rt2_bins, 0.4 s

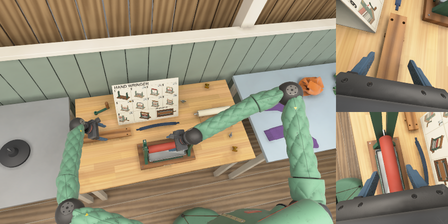R 612 186 205, 22 45 -86, 97 -7 22, 66. L 825 545 66, -4 -59 -80, -100 6 0, 82. Base. Camera 222 437 1462, 42 -21 -89, -27 -96 10

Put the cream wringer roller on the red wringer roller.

0 141 101 186 130 129 129 108 128 128 128 128 128 128 66 128 128 128
